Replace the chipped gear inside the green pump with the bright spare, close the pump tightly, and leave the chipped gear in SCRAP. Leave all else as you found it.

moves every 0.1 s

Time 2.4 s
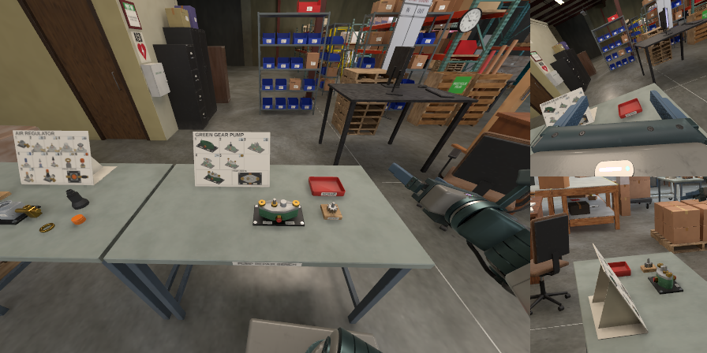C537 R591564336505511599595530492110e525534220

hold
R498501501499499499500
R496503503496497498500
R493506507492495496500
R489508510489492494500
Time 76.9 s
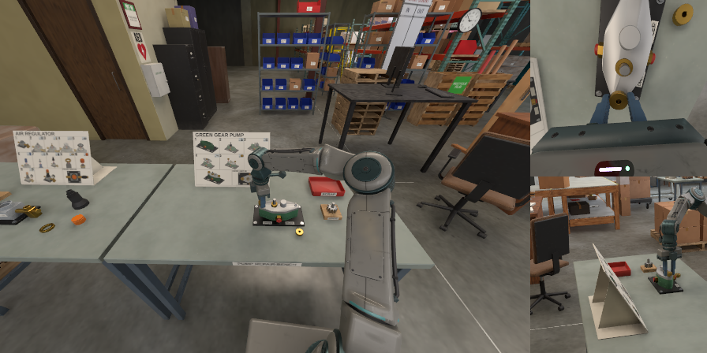C537 R495644387500600501531501405030e561564331

R499501500498446499500
R499501500498447499500e510518509
R499502500498447499500
R499502500498446499500
R499501500498446499500e507517508
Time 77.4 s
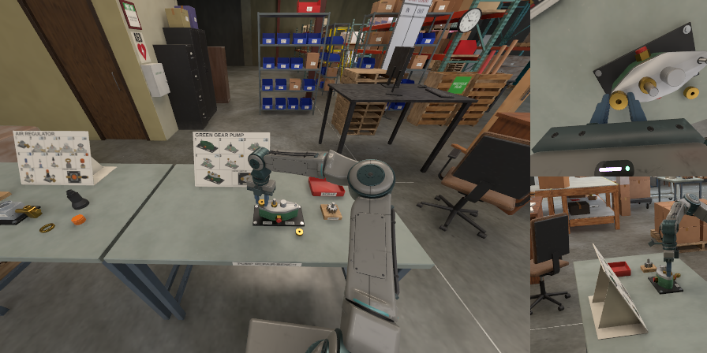C537 R495644387499600500596501473030e567572336

R499502500499447498500
R499502500499450498500e505517508
R499502500499468499500
R499502500499488499500
hold
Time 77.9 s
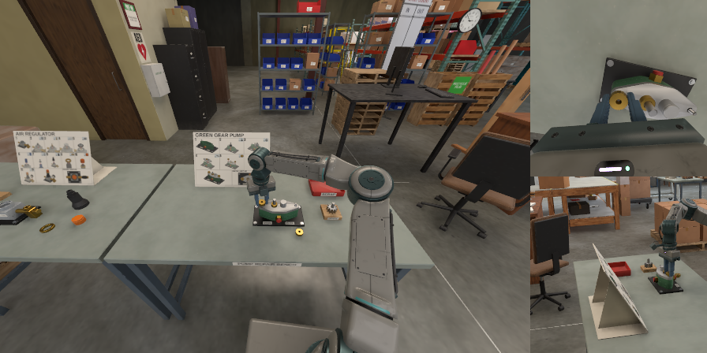C537 R495644387499600500596501529030e569579338

hold
R500500500500500500500
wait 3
R499501500500501500511
R499501500500505499500
R500501500500523500500
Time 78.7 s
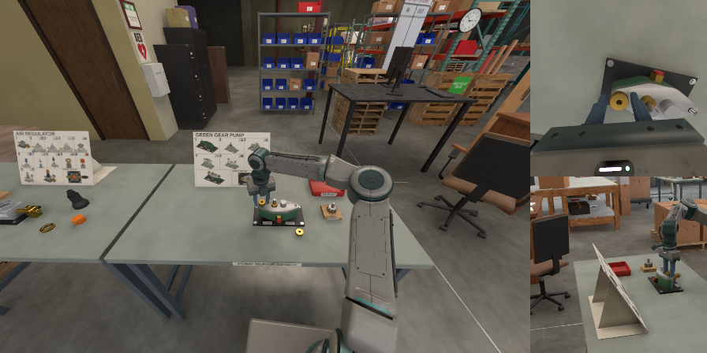C537 R495644387500600500596500527041e569578338

R500500499501542501500e496489495
R501500499501551501500
R500500500501553501500
R500500500501553501500e492485494
R500499499501553500500
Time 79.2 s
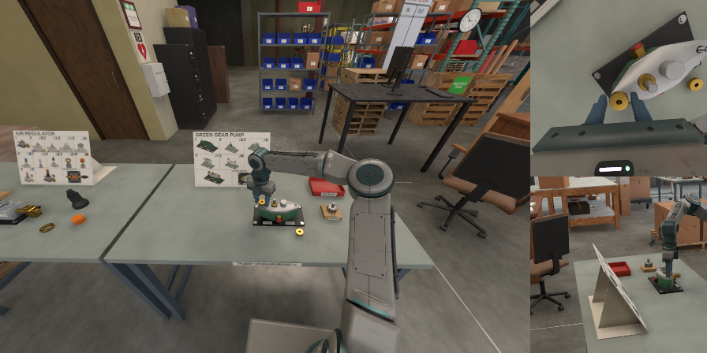C537 R495644387500600500588500452041e566571335

R500499500501553500500
R500499500501553501500e491486493
R501500500501553501500
R501500500501553501500
R500499500502553501500e489486492
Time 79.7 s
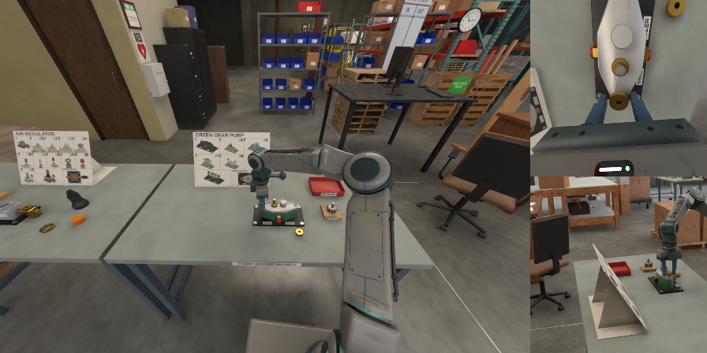C537 R495644387500600500501500400041e560563331

R500500499501553500500
R501500499501553501500
R500499500501553501500
R500499500501553501500e488489493
R501500500501553501500
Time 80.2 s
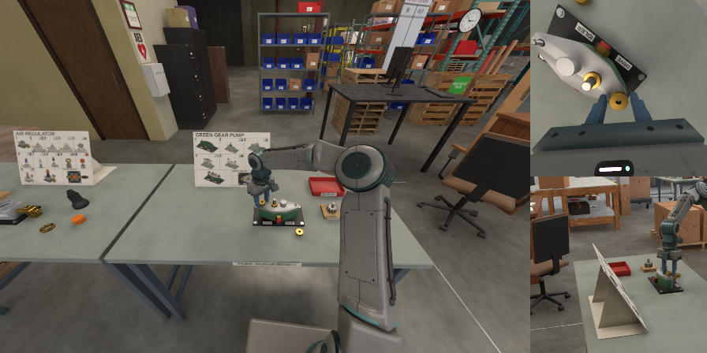C537 R495644387500600500419500442041e554556327

R501500500501553500500
R500499499501553500500
R500499500501553501500e487492493
R501499500502553501500
R501500500501553501500
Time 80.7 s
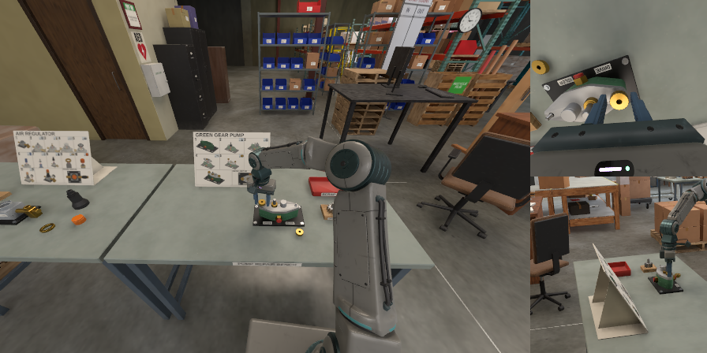C537 R495645387500600500406500534041e546551322

R499499500501549501483
R500500500501532500500e493497497
R501499500500510500500
R501500499500482500500
R501500499499459499500
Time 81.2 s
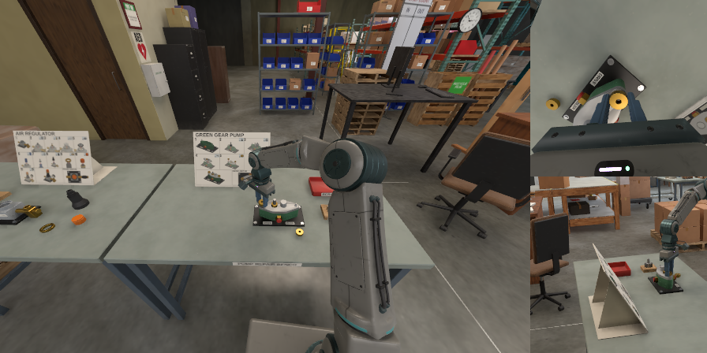C537 R495644387500600500425500566030e544550321

R501500499499448499492
R501500499498446499500e516509509
R501500499498446499500
R501500499498445498500
R501501499499446498500e514512509
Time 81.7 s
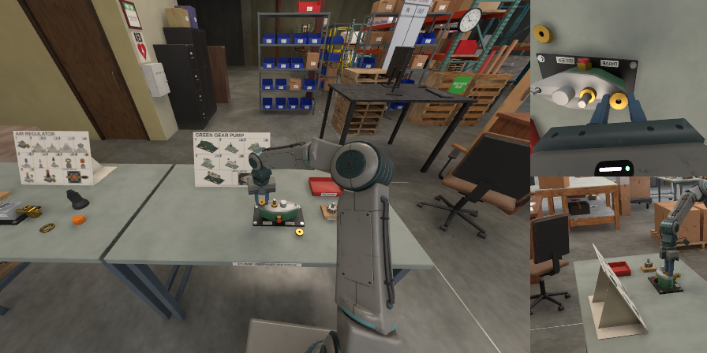C537 R495644387499600500403499476030e551554325

R501501499499446498500
R501501500499446498500
R500501500499447498500e513514510
R500501500499447498500
R500501500499446498500
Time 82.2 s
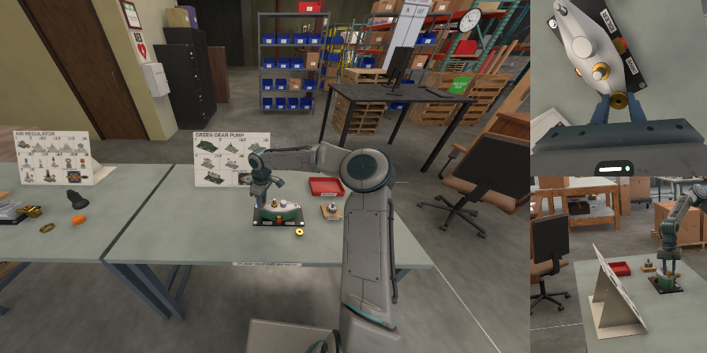C537 R495644387499600500464500407030e558560329

R500501500499446499500e512515509
R500501500499446499500
R500501500499446499500e511517509
R500501500498447499500
R500501500498447499500e509518510
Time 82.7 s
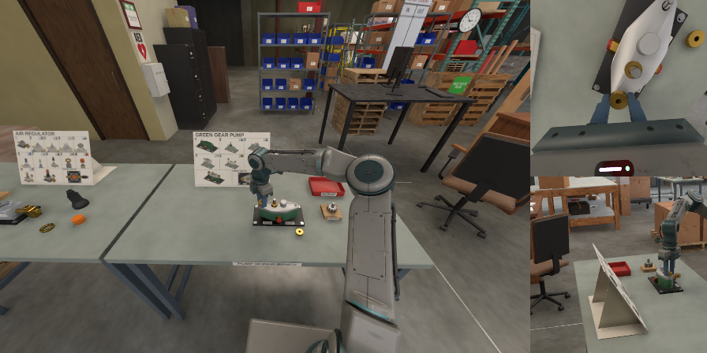C537 R495644387500600500557501418030e564568333

R500501500498447499500
R499501500498446498500e507517509
R499501500499446499500
R499502500499447499500e507517507
R499502500499450499500
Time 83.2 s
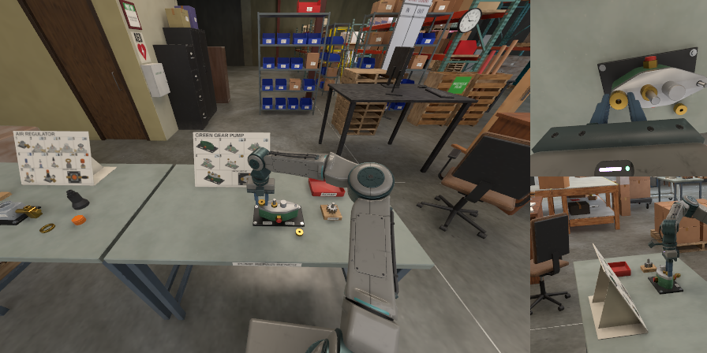C537 R495644387500600500600500500030e568576337

R499502500499468500500
R499502500499488500500
hold
hold
R500501500
R500499500
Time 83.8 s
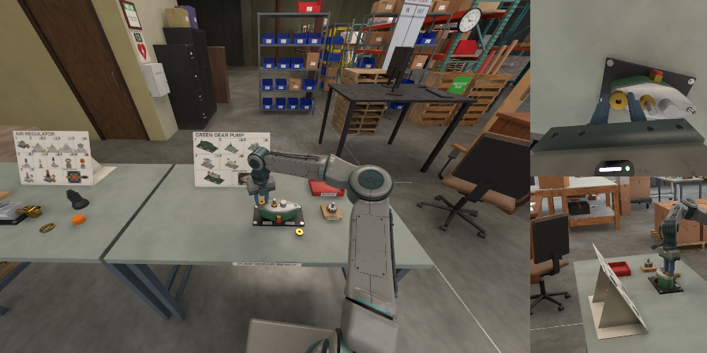C537 R495644387500600500596500529030e569578338

R499498500
R499496500
R499495500
R500495500
hold
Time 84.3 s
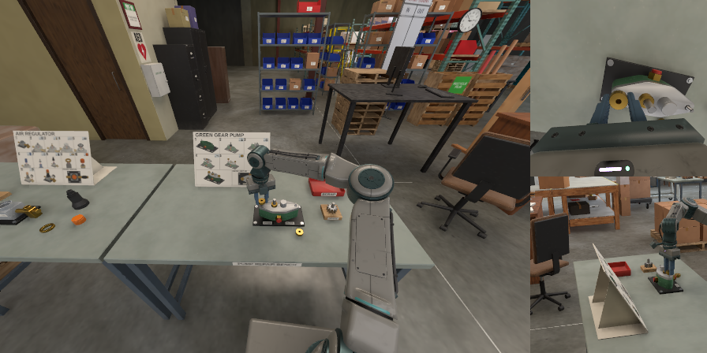C537 R495642387500600500596500529030e569577338

hold
hold
R500495500
R500490500
R500485499
R500484497e500496498
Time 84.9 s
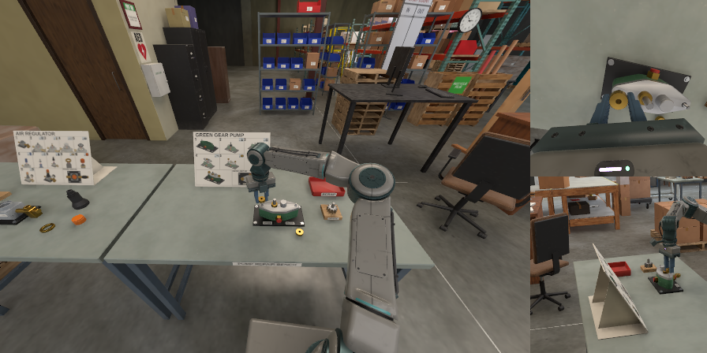C537 R495639387500600500596500529030e568575337

R498488488
R495497476
R493511465
R492525461
R493535463e508505500
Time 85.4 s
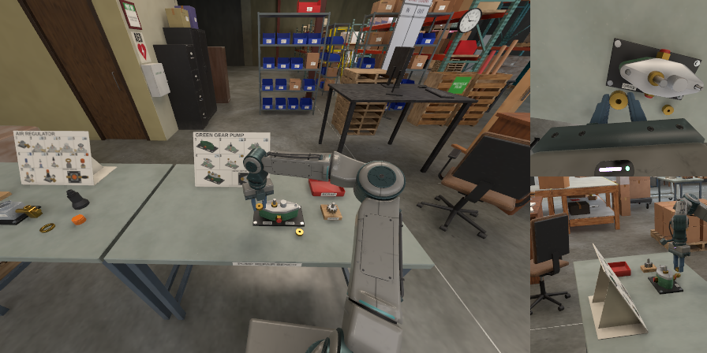C537 R493641374500600500596499528030e571572334

R494538467
R495538474500499501500
R497536482
R498528491
R499519496
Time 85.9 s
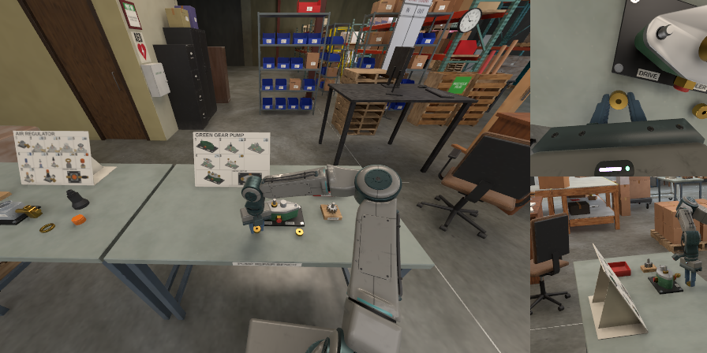C537 R491659362500600500596500529030e572577336

R500513499
R500510500e501508504
hold
R500504500
hold
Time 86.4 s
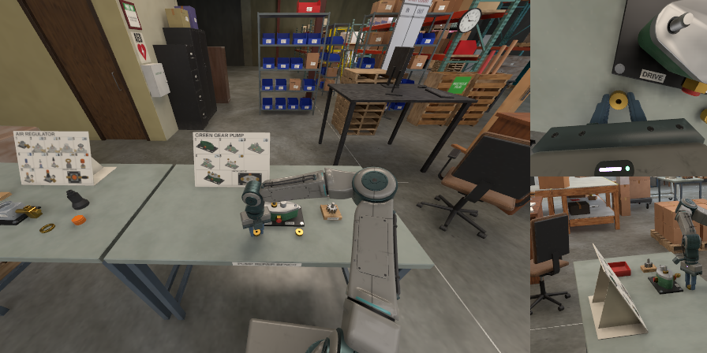C537 R490663361500600501596500529030e572579338

hold
R500500500
hold
hold
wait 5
R500500500500500500517
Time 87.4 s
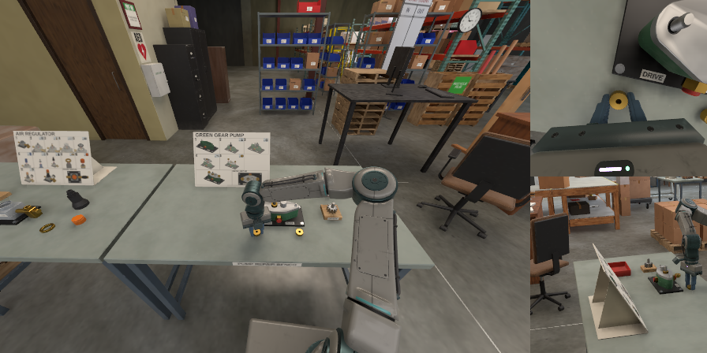C537 R490663361500600500596500529030e572579338

hold
hold
hold
R500499500
R500494500
R501487501501501500500
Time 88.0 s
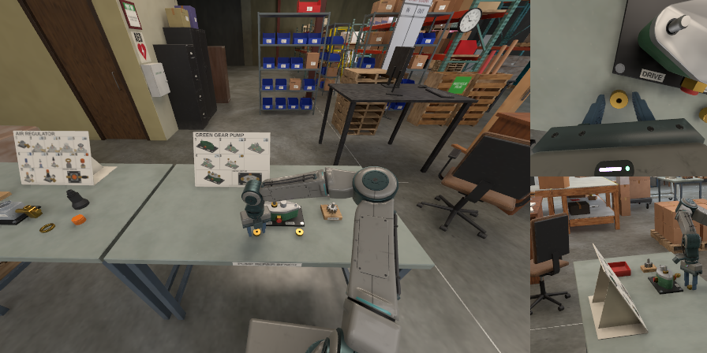C537 R490661361500600500596500529047e572578337

R502475502504502501500
R503465504508503501500
R508457507513505502500e511470475
R514456510516506502537e516469470
R521461513517507502500e519471467
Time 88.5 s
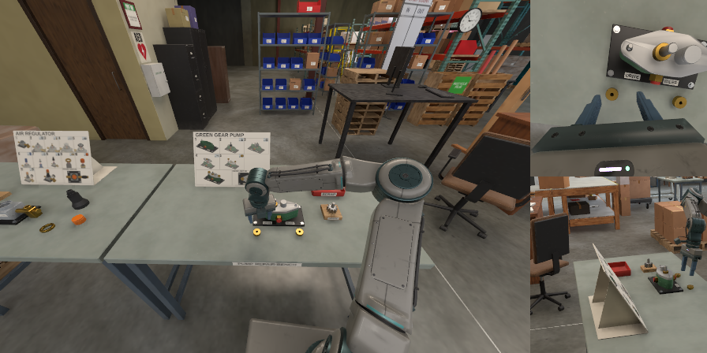C537 R495641365498598521598498521077e577566327

R524468515517507502500e519475468
R526477517517507502500e519481470
R526484518518506502500
R525492518518506502500
R523498517517507502500
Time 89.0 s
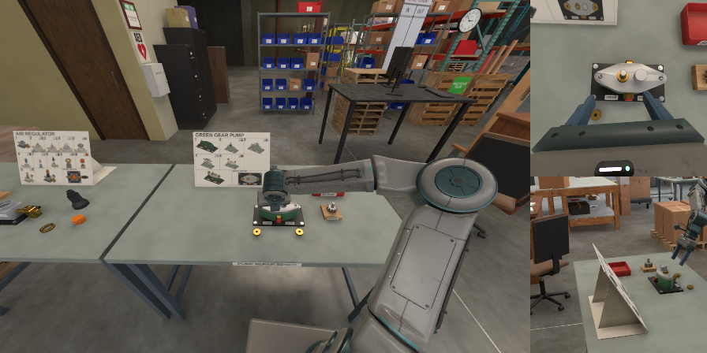C537 R508632374499586551600497507084e585555312

R519504515516506503500
R513506512515505503500
R507506508512504502500
R503505505508503501500
hold
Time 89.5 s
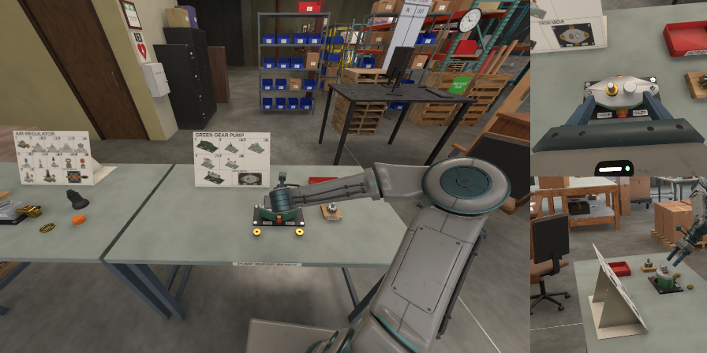C537 R513635379501574567600500498084e587554309

hold
hold
R500501501
R501506507
R502512513500500501500
R503515516
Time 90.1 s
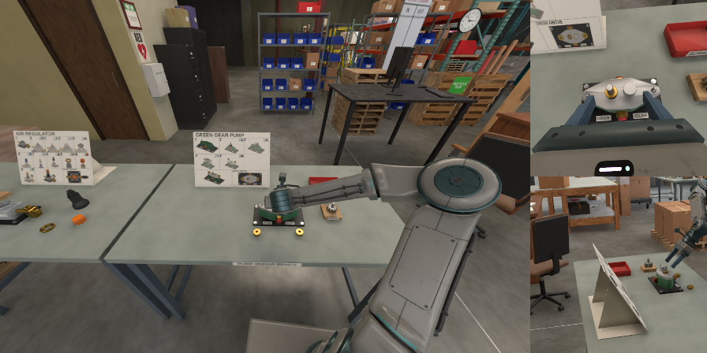C537 R514638382501574567600501498084e586556311

R503515516500500501500
R502513514
R501511511e502512511
R500506506
hold
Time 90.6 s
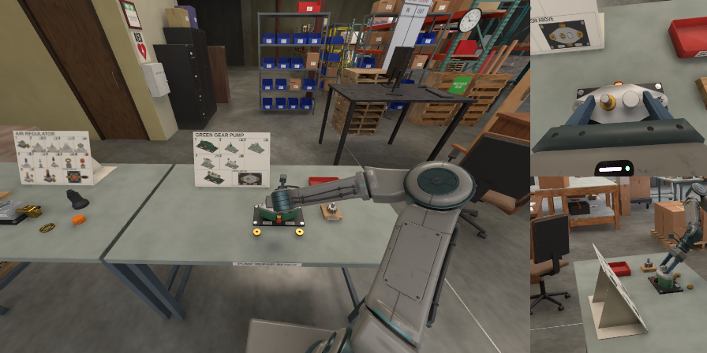C537 R515644388500574567600501498084e587561317

hold
R500500499500500500475
hold
hold
hold
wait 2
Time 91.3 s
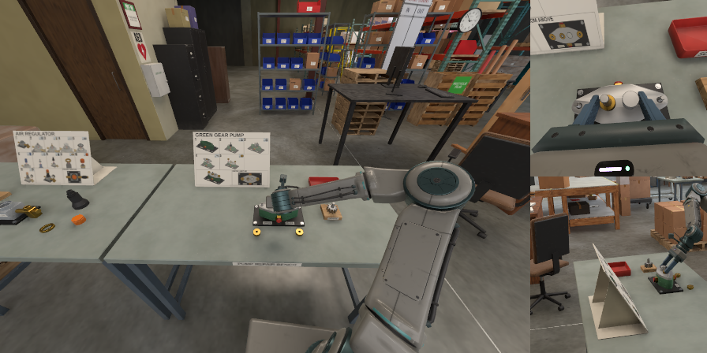C537 R515644388500574567600501498067e587561317

R499496500
R500492500
R500485500
R501480500
R501476500e501489488
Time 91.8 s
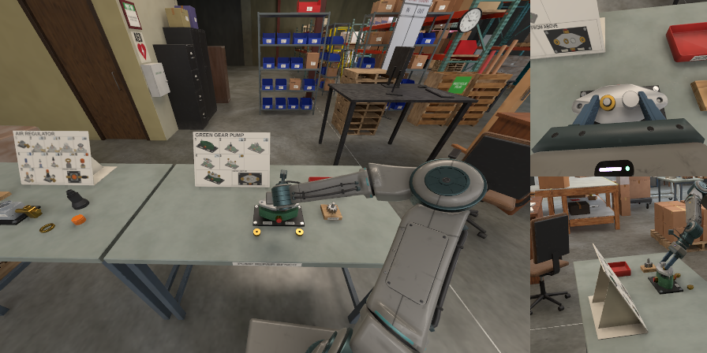C537 R515638388500574567600502498067e587558314

R500472500e501489487
R500470500e500488486
R498471499e498489487
R487474500
R473479501501499499500
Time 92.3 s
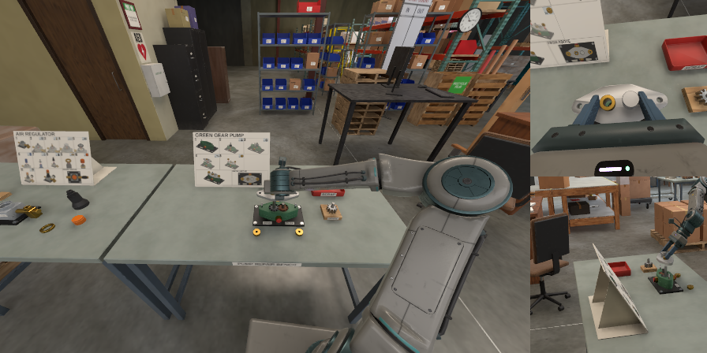C537 R511624388500574567600502498067e585553308

R458488502
R450497501e464501525
R447504501501499500500e461506529
R447509501e460509529
R449514501501499500500e459512528
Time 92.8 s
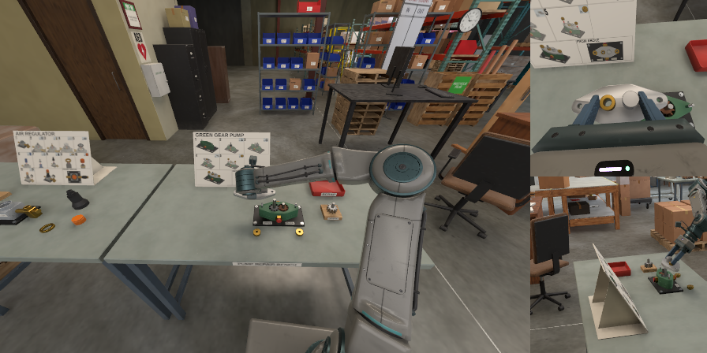C537 R485625389500574568600500500067e567553320

R450519501501499500500e459516528
R453524501e460519526
R456529500501499500500e461522525
R461534500
R467538500
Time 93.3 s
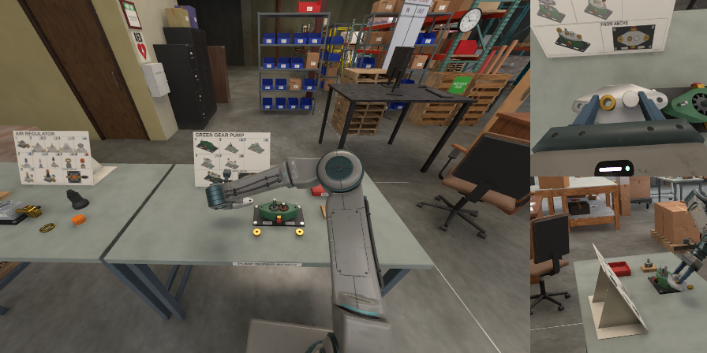C537 R464639389500573568600499501067e545564334

R477540500500499500500e476526518
R487538500e484525515
R495530500
R497520499
R499512499
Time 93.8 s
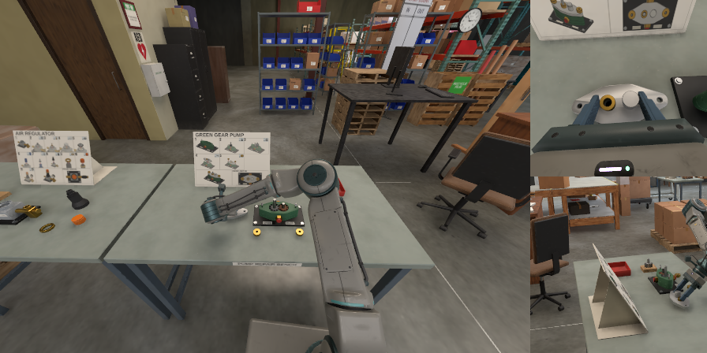C537 R457657389500573568600499501067e536575341

R500509499
R501505500
hold
R501500500500499500500
hold
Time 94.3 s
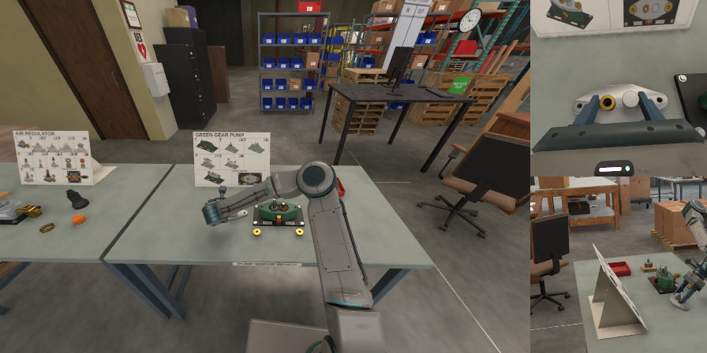C537 R457659389499573568600500502067e536576341

hold
R500500500501500499516
hold
hold
hold
R501499499
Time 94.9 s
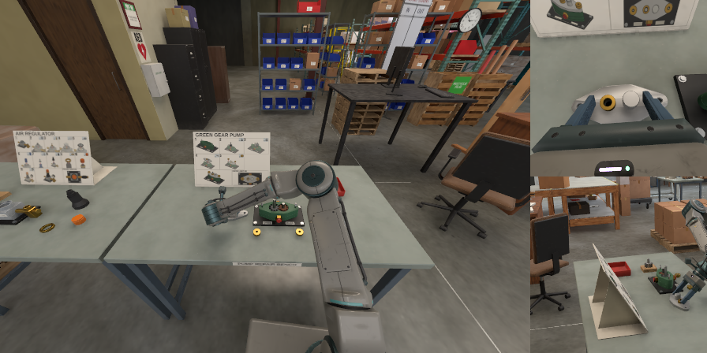C537 R457659389499573568600499502083e536576341

R500493497
R502486494e505492496
R510478492500501500500e513485492
R521473490e521478488
R534471489500501500500e532472482
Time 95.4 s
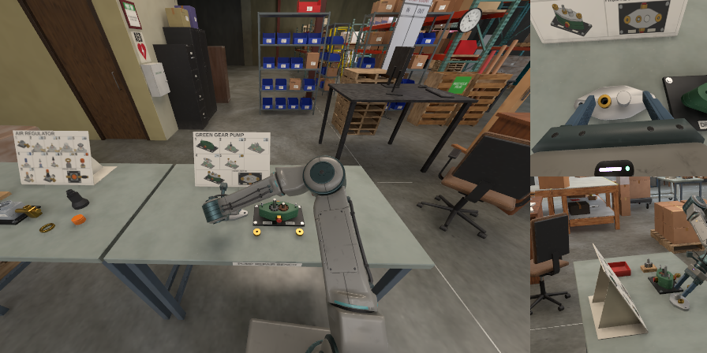C537 R461651386499573569600499501083e541570338

R543473489500501500460e539471478
R550478490500501500460e543473475
R552481491499501500460e544475472
R553484491499501500480e544478469
R553486492e543481467
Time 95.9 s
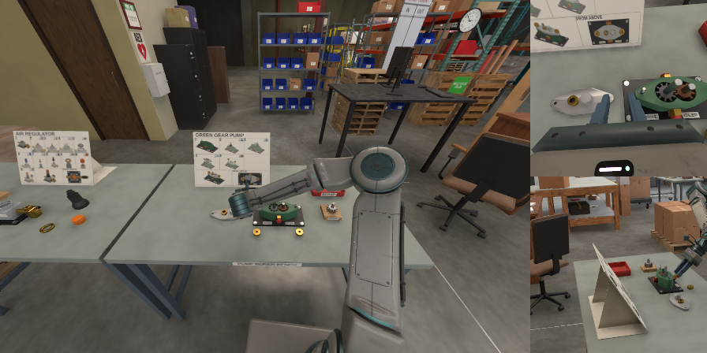C537 R486639381500573568600500500030e563556324

R554489493e542484465
R555492494500501499500e540487464
R553496496e538492467
R548500498500501500500e534497471
R536506500e524502483
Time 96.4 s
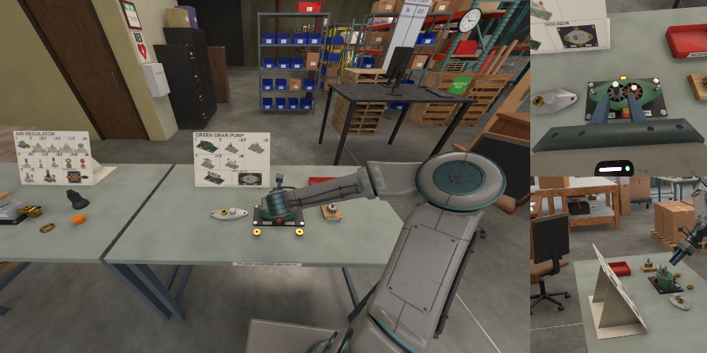C537 R513636379501572569600500499030e584551307

R522509502500501500500e514505494
R509507503
hold
R500500500
hold
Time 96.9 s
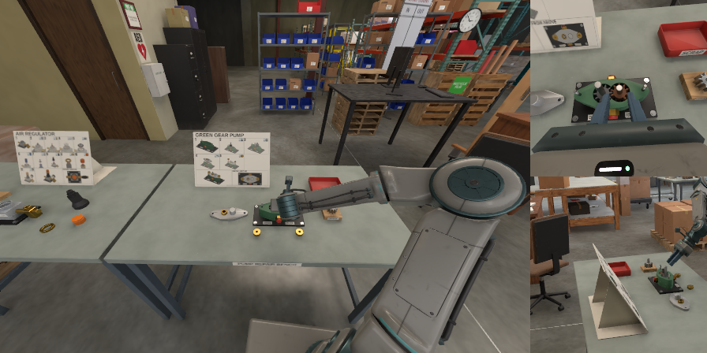C537 R519638380501572569600500498030e587552305

R500501501500500500494
R501506506
R501512512
R500516516
R500516516
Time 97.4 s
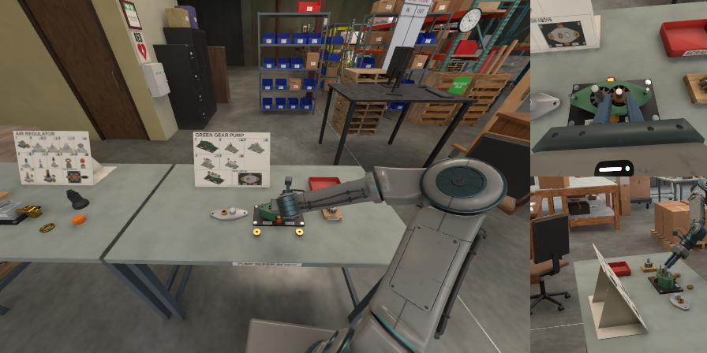C537 R519642384501572569600500498024e587555310

R501514513
R501511510
R500506505
hold
hold
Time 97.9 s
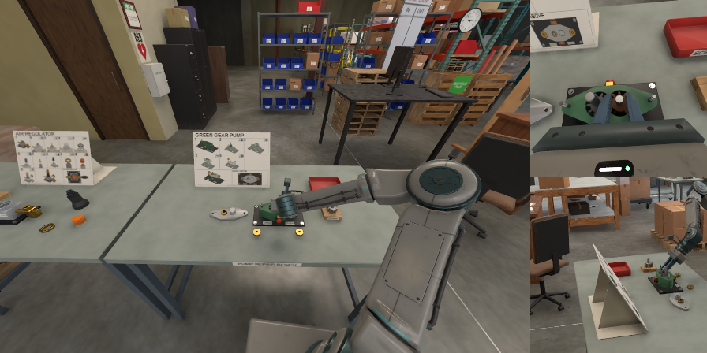C537 R519647388501572569600500498024e587559315

R500499500499500500483
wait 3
R500500500
hold
hold
R500496500
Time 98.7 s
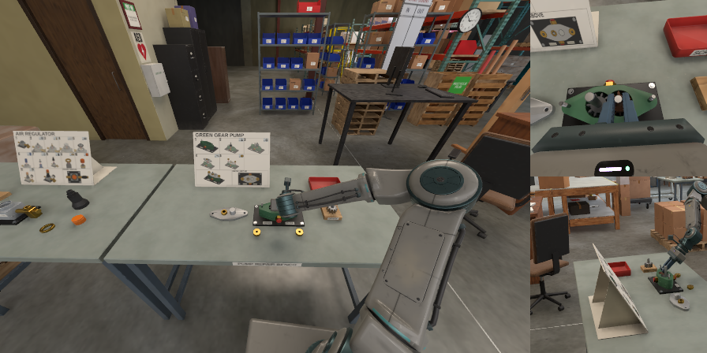C537 R519647388501573568600500498013e587559315

R500492500e501497496
R500485500e500493492
R501479500e499489488
R501473500e498486484
R503470501501502500500e498485483
